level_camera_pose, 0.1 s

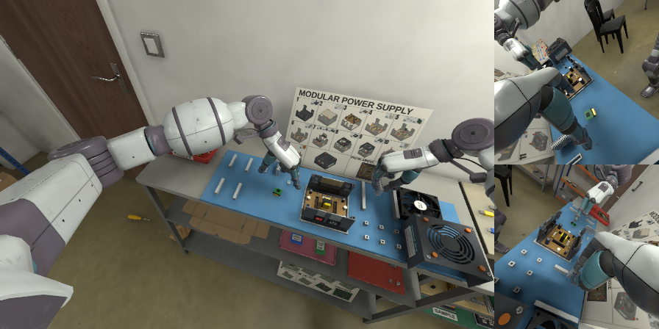R 439 564 408, -1 100 0, -95 -1 32, 0, tips 22 45 153, 24 74 154, 9 56 78. L 113 577 455, 0 100 1, -87 -1 50, 83, tips 21 14 152, 22 -125 154, 9 -54 93. Base. Head 14 48. Camera 1517, 0 75 67, 100 0 0
R610641352499600500405499532000t500500500i500500500m500500500 L528644364500600501413499550083t500500500i500500500m500500500 B500500500 E500500

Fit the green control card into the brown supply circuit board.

Rt501509497i501492498 L528647363498600498414499551078t500497501i500504500m500500499
